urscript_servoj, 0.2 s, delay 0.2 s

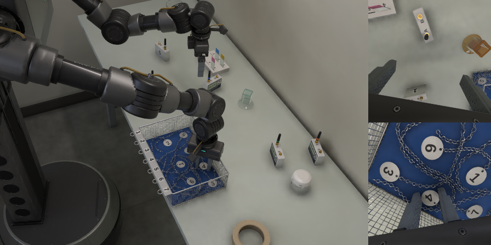R joints 73 12 -117 43 -56 9 63, 613 -238 796, -1 0 -100, -91 41 1, 29. L joints 41 -10 -6 70 -11 -112 21, 628 124 946, 0 0 -100, 0 -100 0, 110. Torso joints 845. Base. Camera 435 -1095 1956, 8 67 -74, 100 -9 3
servoj([1.2668, 0.2020, -2.0478, 0.7555, -0.9840, 0.1611, 1.0943]) # right
rq_move(188) # right
servoj([0.7152, -0.1792, -0.0995, 1.2134, -0.1864, -1.9502, 0.3663]) # left
rq_move(0) # left
set_torso([0.845])
set_base([0.000, 0.000, 0.0000])

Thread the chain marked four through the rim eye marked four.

servoj([1.3350, 0.2772, -2.0129, 0.9430, -1.0282, 0.0967, 1.1050]) # right
rq_move(199) # right
servoj([0.7142, -0.1794, -0.0997, 1.2166, -0.1866, -1.9519, 0.3665]) # left
